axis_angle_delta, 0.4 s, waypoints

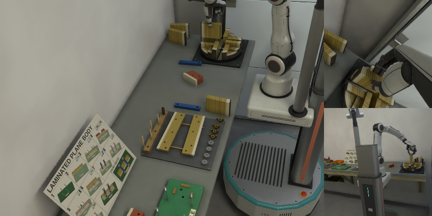R 493 -327 1071, 0 -1 -100, 0 -100 1, 21, tips 21 45 176, 34 87 178, 9 88 177, -15 61 79, -31 59 73. Base. Camera 46 1541 2164, 30 -67 -68, -94 -33 -9

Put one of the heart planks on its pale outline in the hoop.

position: 0.1 0.1 -3.6; rotation: -0.54 -0.50 -0.68 1.3; gripper: 0.6; thumb: 0.1 1.6 -0.4; index: -0.1 -0.8 -0.2; middle: 0.0 -0.8 -0.3; ring: 0.0 0.0 0.0; little: 0.1 0.0 0.1
base: 0.0 0.0 0.0
